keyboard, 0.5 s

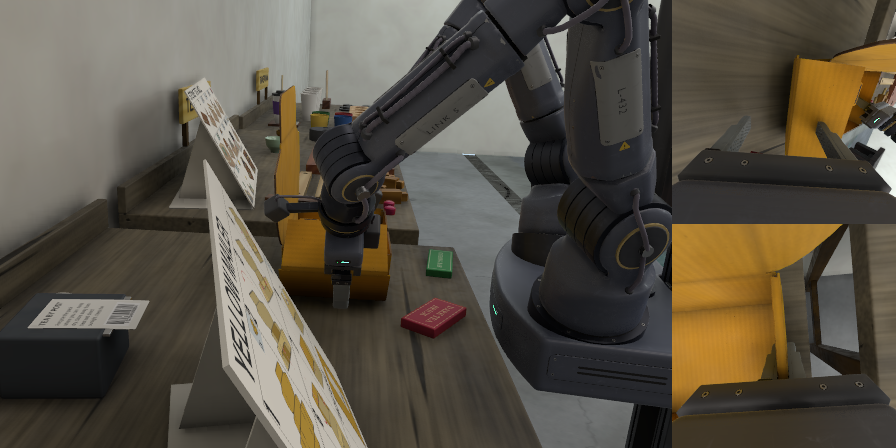R 19 370 1140, -37 93 2, 3 0 100, 9. L 24 316 819, 1 80 60, 2 -60 80, 94. Base. Camera 394, 1 29 96, 100 -5 0

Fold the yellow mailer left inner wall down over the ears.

R> x5 L> d1 f2 w31 i3 x32
